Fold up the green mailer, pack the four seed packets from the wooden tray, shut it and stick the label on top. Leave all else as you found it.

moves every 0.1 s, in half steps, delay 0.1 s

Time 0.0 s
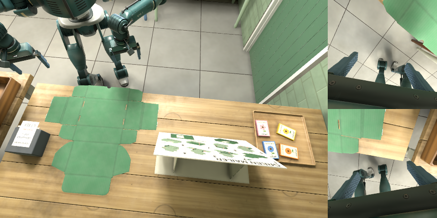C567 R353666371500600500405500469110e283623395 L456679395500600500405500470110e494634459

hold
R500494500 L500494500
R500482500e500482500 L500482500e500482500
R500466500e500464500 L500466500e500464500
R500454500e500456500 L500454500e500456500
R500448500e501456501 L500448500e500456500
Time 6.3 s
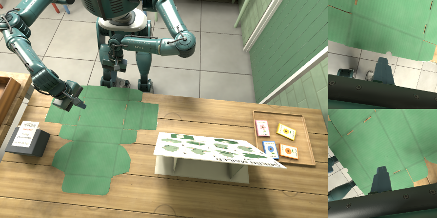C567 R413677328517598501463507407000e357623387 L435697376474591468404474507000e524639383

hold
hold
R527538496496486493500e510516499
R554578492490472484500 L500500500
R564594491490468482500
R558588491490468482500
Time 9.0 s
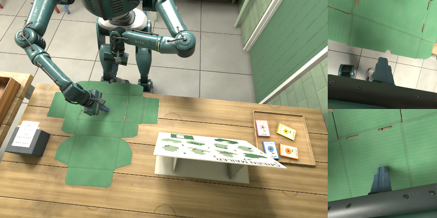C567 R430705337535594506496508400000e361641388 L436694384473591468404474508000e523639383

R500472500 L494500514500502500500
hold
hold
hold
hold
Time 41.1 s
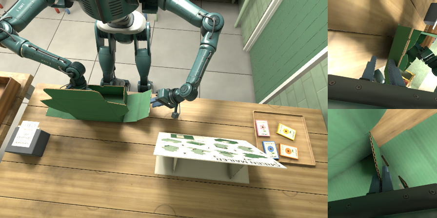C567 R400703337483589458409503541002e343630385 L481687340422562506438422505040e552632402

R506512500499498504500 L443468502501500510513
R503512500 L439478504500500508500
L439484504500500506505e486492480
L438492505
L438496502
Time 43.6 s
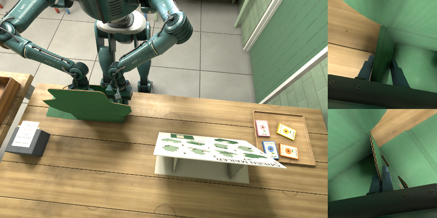C567 R400703337481589457409500541002e344631385 L450700335496589454400500509034e514612375

L507502496
L504502499500502500490e514510503
L507502499
L510502499501500499490
L511502497500500497490
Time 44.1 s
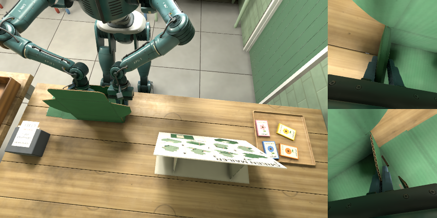C567 R400703337481588457409500541002e344630385 L451700334494588453400498508021e517613376

L511504497500500497490
L509504497501500496491
L506506497500500494492
L504514499499502496493
L501524499500502497495
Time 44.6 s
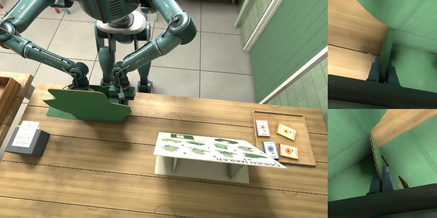C567 R400703337481588457409500541002e344631385 L453700334495588452400499508010e518613376

L500532500501500499495
L500538500503502500495
L500536500504502499495
L500534500
hold
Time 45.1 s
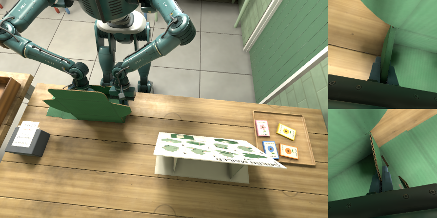C567 R400703337481588457409500541002e345631385 L453702334496588452400500508010e517615376

L500528500503502500500
L500528500503502500521
hold
hold
hold
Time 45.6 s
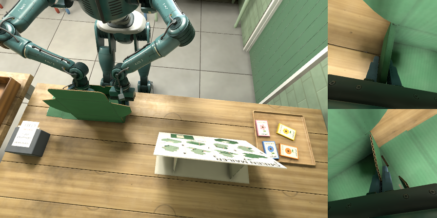C567 R400703337481588457409500541002e344631385 L453703334496589454400500509027e517615376

hold
hold
hold
L506518494496500493500
L511518494496500487500e489514494
L511518494496500484500e485518493
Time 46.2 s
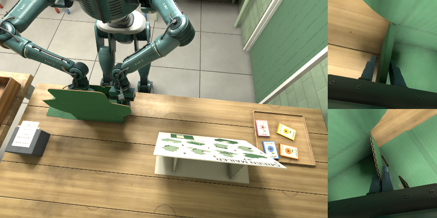C567 R400703337481588457409500541002e344631385 L453703334499589454400503509031e516615375

L511518494496500484500e485516493
L507518496497500489500e489516494
hold
hold
L503516494497500500494
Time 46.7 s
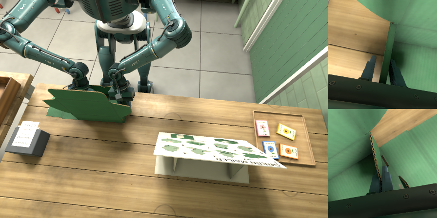C567 R400703337481588457409500541002e344631385 L454703334506588454401511509031e514617375

L499514496497500506500
L496510496497498511493
L494508497500498514500
L494506497500500514482
L496504496497500508500
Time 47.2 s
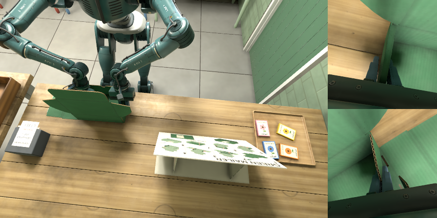C567 R400703337481588457409500541002e344631385 L453703334498589454400502509014e518618376

L499506496497500503500
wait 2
R501508499
R501504499499498499510
R504504499499498499507
R506500500499500499511
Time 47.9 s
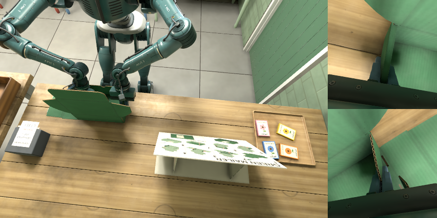C567 R401703337482589457408500540007e344631385 L453703334496589454400500508009e519618376

R506484503499500499500
R506462503e497476500
R506438506e494460500
R504422510e490454504 L500506497
R497420511501498499500
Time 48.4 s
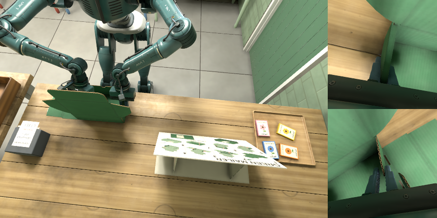C567 R402690339483588456408502540014e343623385 L453703334496589454400500509009e519618376

R487428510504496493503
R462452512511488483500
R436474515517480475492
R416492518522476468500
R409502519524472462492
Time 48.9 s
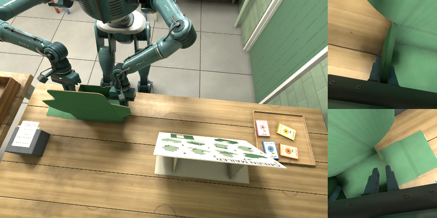C567 R392678343501593464405513530011e322620400 L453703334496589454400500509009e519618376

R409510516522474462500
R409518513520476463500
R414532512516476465500e455522569
R416542509512478463495
R419552506507482465500
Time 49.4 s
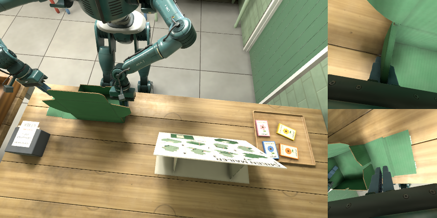C567 R365685348545588487412546511000e306628421 L453703334496589454400500509009e519618376

R425558506507484468500
R438550505505488473500
R458534502503492480500
R477518500502496490500
hold
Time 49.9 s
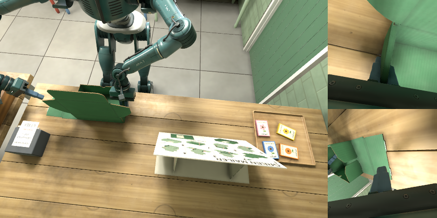C567 R350695349565576495424565505000e306635423 L453703334496589454400500509009e519618376

R500502500
hold
R500502500
R504510501501500499500 L501504499499500504500
R506518503501500496500 L501502499498500510500
R506520503500500494500 L503502497500500511500
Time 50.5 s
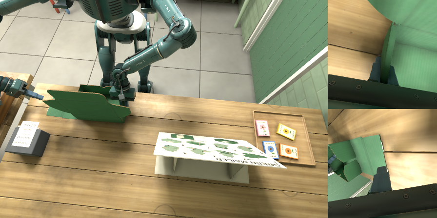C567 R351698349565575496425566505000e306636423 L453703334493589454400497509009e520618377

R507518501499500493500 L501500499498500510500
R508520503500500494500 L501500499498500510500
R514516503499502496500
R528510500 L500500500499500504500
R540502498500500497510
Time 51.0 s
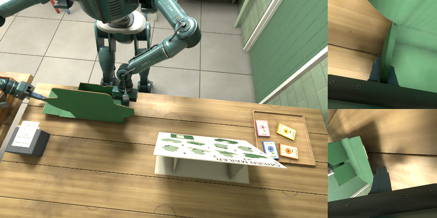C567 R354702350569572494428569505000e307639423 L453703334487588454401490509009e524619379

R542488498500498494508
R540470498500500492516e500490497 L499500499500500500500
R537454498500500489500e499486499 L499502499499500496500
R538446499500500486527e497490503 L493502499497500494500
R540448498500500486500e499492499 L492504500497502494500
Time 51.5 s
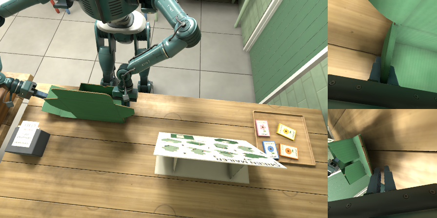C567 R364694349574567494433574505019e307637422 L454703334491589454401494508009e522619378

R545448498500498486522 L492506500497502494500
R552458496499498487500 L493506499497500494500
R558468496499500490513 L496508499499500496500
R561478496499500493500
R561484496500500494505
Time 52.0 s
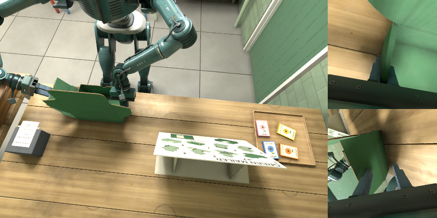C567 R379682348581558494442581504053e308637420 L453703334495589454400500509009e519618376

R562492495
R562498495
R555504496499500501500e514498478
R548510498500500503503e514496478
R542512498501500507500
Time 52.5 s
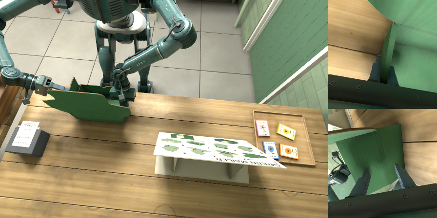C567 R393682347581558494442581504061e312637413 L453703334496589454400500509009e519618376

R540514498501498516500
R531516497502498537500
R521520499504500555496
R513524499502500562500
R507532499504500564488e563440438 Le499508499
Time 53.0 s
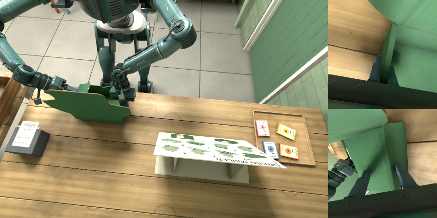C567 R401687346554584496416554506057e320627401 L453703334496589454400500509009e519618376

R503542500504500558500e568452441 Le496500499
R500548500501500550494
R499548493490502538500
R499542484477502528500
R497532480470504524500
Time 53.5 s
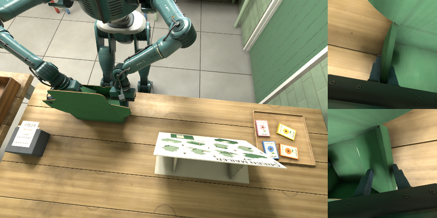C567 R401695345516598491402517507045e334618390 L453703334496589454400500509009e519618376

R497526477467504521497
R496520479467502515500
R499516479469500508500
R497512480470500507500e507500496
R497510483473500507490e511500494
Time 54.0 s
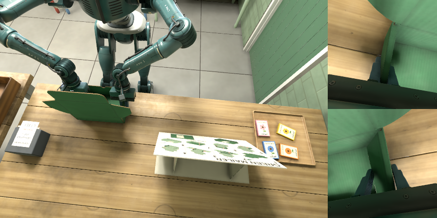C567 R400700340499593463400502507042e339617388 L453703334496589454400500508009e519618376

R494506489483500505500
R497502494494500500490
R494502497
R496502499500500500490
R493502499
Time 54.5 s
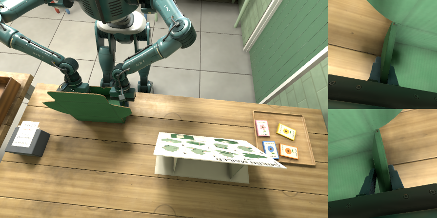C567 R399701339497588453400500507028e338617388 L453703334497589454400500508009e519618376

R490502498501500501490
R489504497500500503490
R487504498501500504490
R490504498501500504490
R493506499500500506490
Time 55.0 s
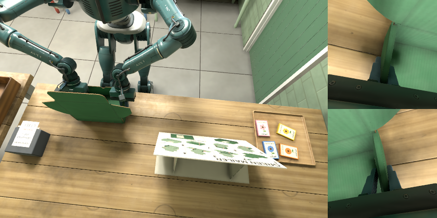C567 R397700339499588453400503507021e336617389 L453703334496589454400500508009e518618376

R493516499500502506490
R494526500501502504490
R494534500501500504491
R494540500503500506491
R497538500504500504491
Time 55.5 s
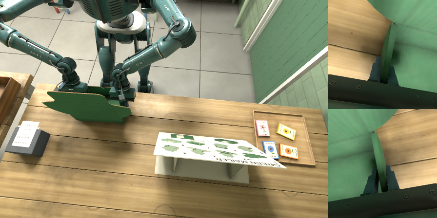C567 R397701338498587451400501507016e337619389 L453703334496589454400500508009e518618376

R499530501504500501493
R499528501504500501493
R500528500504500501493
R500528500504500501494
R501528501504500501494
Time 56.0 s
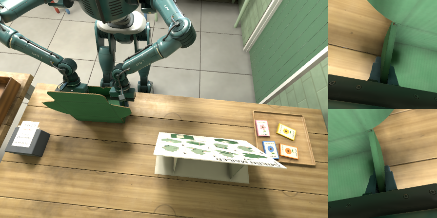C567 R396702338497587452400501507011e337619389 L453703334496589454400500508009e518618376

R503526500504500501495
R503520500504500501495
R503514500
R503506500
R503500500
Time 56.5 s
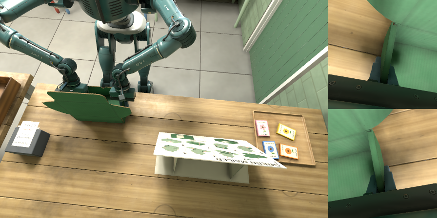C567 R396702338497588452400500507010e336619389 L453703334496589454400500508009e519618376

R504498499
hold
hold
hold
R503510500e507500496
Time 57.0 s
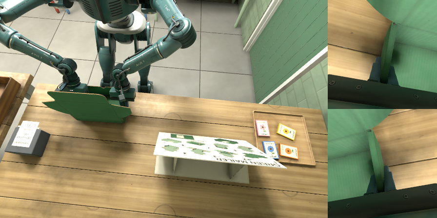C567 R396702338496588452400500507009e337618389 L453703334496589454400500508009e519618376

R503518500
R501524501
R500530500
R500530500
hold
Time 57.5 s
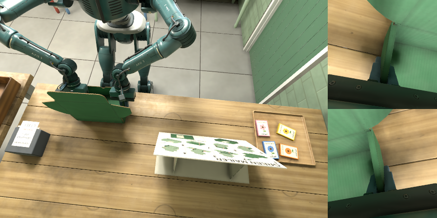C567 R396702338496588453400500507009e337618388 L453703334496589454400500508009e518618376

hold
R500528500501500499521
hold
hold
hold
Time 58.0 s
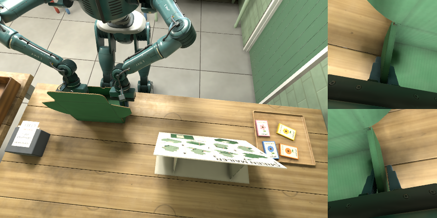C567 R396703339498589454400501507030e337619389 L453703334496589454400500508009e518618376

hold
hold
R496522499497502506500
R493522499497502514500
R490522498497500517500
R490522498497500517500
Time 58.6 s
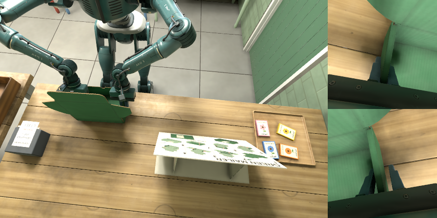C567 R395703339493589455400496506030e339618387 L453703334496589454400500508009e518618376

R490522498497502514500
R494522497497502508500
hold
R497522497496502504500
R499504501503502500497
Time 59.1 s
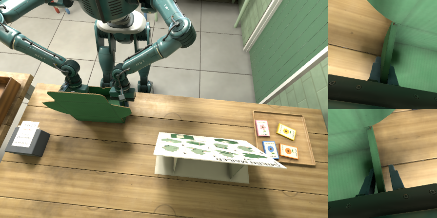C567 R394703339488589455401489506030e341618387 L453703334496589454400500508009e518618376

R504470507516504493500e493474507
R508432511521504487500e486458514
R513412516526502486500e477456520
R515416519534502486488e490466513
R522420520544502491500
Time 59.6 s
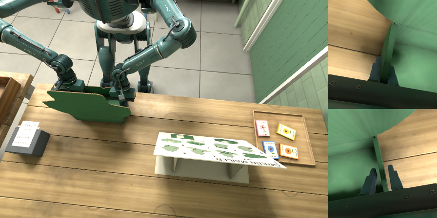C567 R396688342496596473400497507023e337609390 L453703334496589454400500509009e519618376

R525434520542502495493
R520456514530500496500
R511480509516500499500
R504494501506500500500
R501500499
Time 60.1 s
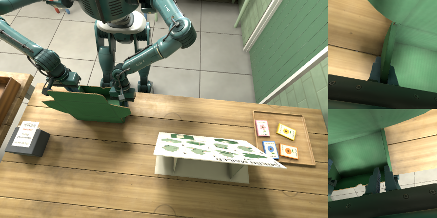C567 R401676346500600499400500507012e341607388 L453703334496589454400500509009e519618376

hold
hold
L501504501
L503500500
L513500499
L528500497
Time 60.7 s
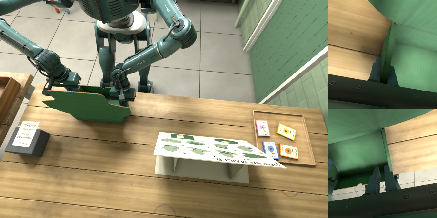C567 R401676346500600500400500507012e341607388 L455703334496589454400500509009e520618377

L550500496
L565500495
L578500494
L586500494e569512545
L589502494
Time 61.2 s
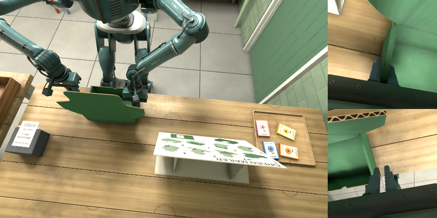C567 R401676346500600500400500507012e341607388 L472703332495588454400500509009e535618385

L588502492
L584500494e555512550
L576500495e546516547
Re503494500 L557502495
L540500495
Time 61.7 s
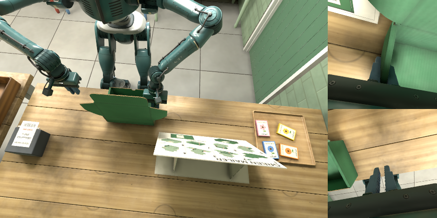C567 R401675346500600499400500507012e341606389 L494702330496589454400500509009e549621397

L525500497
L517502500500500500515
L510500499
hold
hold
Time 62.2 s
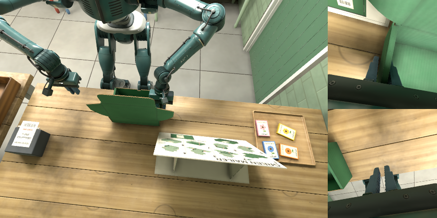C567 R401676346500600499400500507012e341606388 L498702330496589454400500509024e551620400

L500496500501500499500
L501466507513500499500
L500430514527500499500
L497414520534500498500
L491416523540500498488
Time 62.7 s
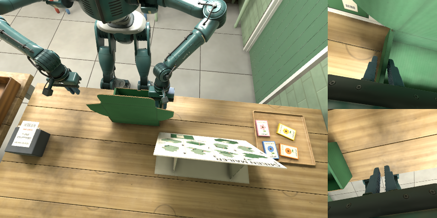C567 R401676346500600500400500507012e341606388 L498690333497595469400500509024e550614400

L483420525547500496500
L474426528550500496500
L480454520533500499500
L493484507
hold
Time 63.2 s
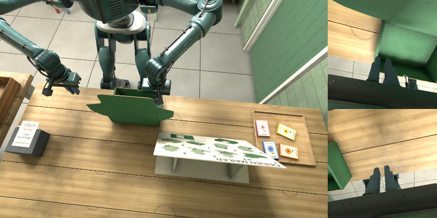C567 R401676346500600500400500507012e341606388 L494676338500600500400500509012e543608394

L499500499
hold
hold
R462494524500504500500 L545502512500482500507
R422486546500508500500 L589506525501466499514e549506553
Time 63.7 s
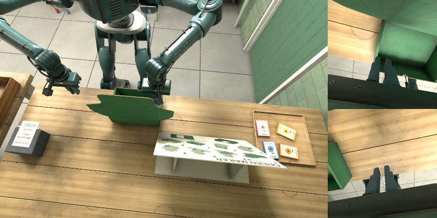C567 R398675348500600500400500508012e338606390 L498676339500600500400500503015e545609396

R408482554500510500500 L604506529500460500500e555512564
R409484553501510501500 L604506527500460500510e549516564
R406484553501508501500 L606508528501458499500
R405482554501508501500 L604506529501458499507
R406484556500508500500 L604506529500460500500
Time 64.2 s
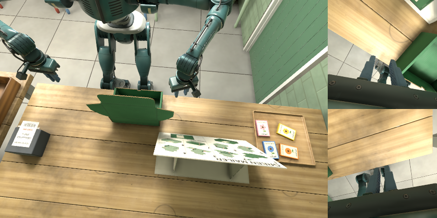C567 R370670365500600499402500518012e315606410 L530678347499600500408500461041e559613414

R408484554500508500500 L604508527499460499507
R410484551501508501500 L604508527500460497500
R417486547503508500500 L604506527501460499507
R450492529 L603506528500460500500
R482498510501502501500 L604508529500460500507
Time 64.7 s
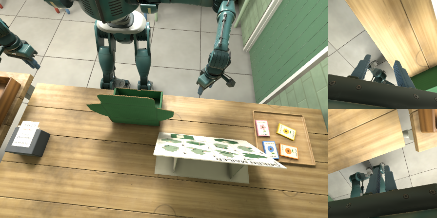C567 R352667376501600500403501524012e303612433 L556679354500600500427499432055e565620428

L604508527501460499500
L604508527501460499507
L603506525499460499500
L602506526499462499505
L592506525501466499500
